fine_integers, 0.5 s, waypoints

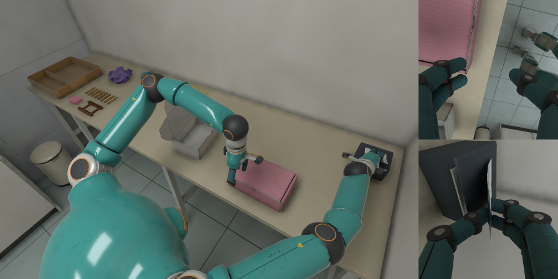R 866 -332 118, 88 -6 -47, 47 10 88, 0, tips 0 -4 144, 12 7 146, -12 7 146. L 424 -31 185, 4 2 -100, -93 -35 -4, 52, tips 0 35 146, 12 -34 147, -12 -34 147. Base. Camera 74 -355 855, 43 56 -71, 73 -68 -10
86604,-33212,11839,14771,15811,8244,0,0,-447,14392,1152,739,14610,-1151,683,14577,42445,-3109,18451,-25508,17649,-325,5175,0,3472,14557,1151,-3417,14690,-1152,-3409,14661,0,0,0

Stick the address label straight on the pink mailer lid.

86482,-33298,15466,14772,15805,8248,0,0,1373,13342,1151,-948,13766,-1152,-970,13735,42415,-3113,18453,-25514,17654,-341,5231,0,3426,14563,1152,-3470,14727,-1152,-3421,14649,7,28,0
